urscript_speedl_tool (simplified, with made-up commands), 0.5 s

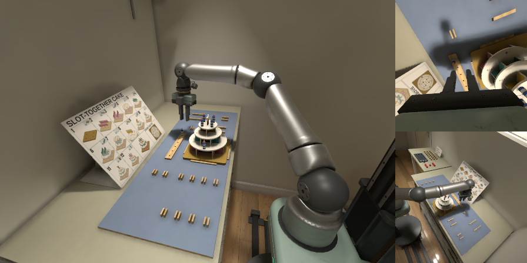R -77 394 817, -3 100 -9, 87 -2 -50, 24. Base. Camera 518, -2 50 86, 100 3 0

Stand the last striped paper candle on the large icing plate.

speedl(in_tool([0.020, -0.046, 0.079, -0.03, -0.02, -0.49]), a=5)
rq_move(200)
set_base([0.000, 0.000, 0.000])
